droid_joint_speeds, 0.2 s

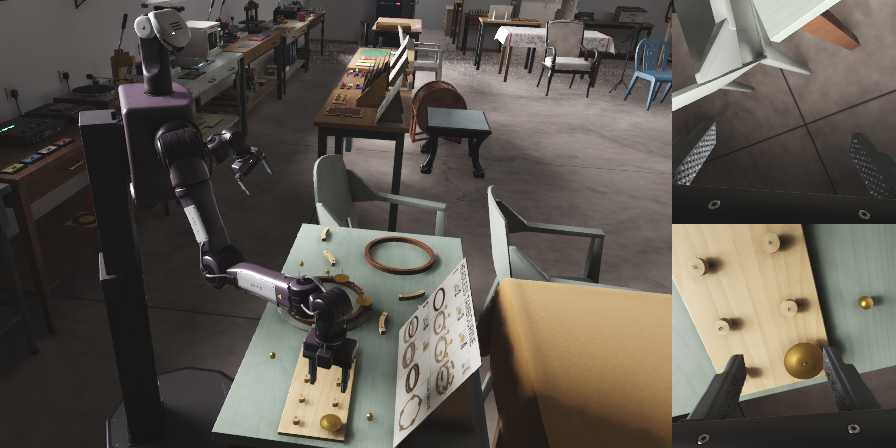R joints 11 20 59 79 5 -102 65, 300 -661 102, 0 1 -100, 76 -65 -1, 63. L joints -21 -6 16 137 -2 -87 -79, 399 318 195, 46 13 -88, -78 -41 -47, 110. Torso joints 826. Base. Camera -60 -1523 973, 35 82 -45, 93 -37 3

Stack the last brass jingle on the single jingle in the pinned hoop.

[0.16, 0.38, 0.14, -0.74, -0.06, 0.34, -0.16, 0.43, 0.01, -0.01, 0.01, 0.00, 0.00, 0.00, -0.02, 0.00, 0.000, 0.000, 0.000, 0.00]
